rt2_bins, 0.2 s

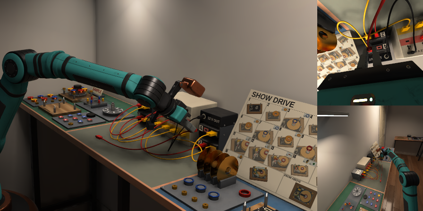R 365 -905 132, 71 -26 -66, 34 94 -1, 13. Camera -761 -1619 576, 77 58 -27, 61 -79 3

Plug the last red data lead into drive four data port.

0 152 132 116 128 128 133 254
